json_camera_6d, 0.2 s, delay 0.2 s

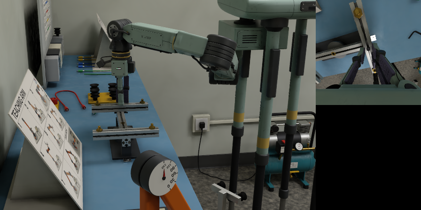R -128 -22 1606, -1 95 32, 12 -31 94, 18. Base. Camera 1452, 1 -95 -32
{"arm": {"position": [-0.128, -0.022, 1.606], "rotation": [-0.993, -0.045, 0.109, 0.117, -0.312, 0.943], "gripper": 0.018}, "base": [0.000, 0.000, 0.000]}

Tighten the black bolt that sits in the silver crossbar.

{"arm": {"position": [-0.130, -0.023, 1.611], "rotation": [-0.653, 0.233, -0.720, -0.757, -0.210, 0.619], "gripper": 0.018}, "base": [0.000, 0.000, 0.000]}
